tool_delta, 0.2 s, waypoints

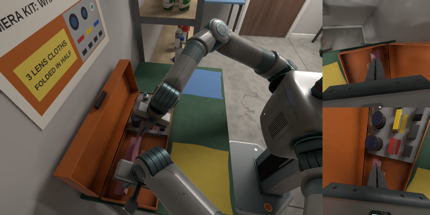R -100 614 381, -42 91 5, 89 42 -15, 3. L -134 615 174, -42 90 10, -89 -43 15, 2. Base. Camera 1503, -1 76 65, 100 2 0

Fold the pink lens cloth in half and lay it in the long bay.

R500517505500500500501 L500482505499499500501 B500500500
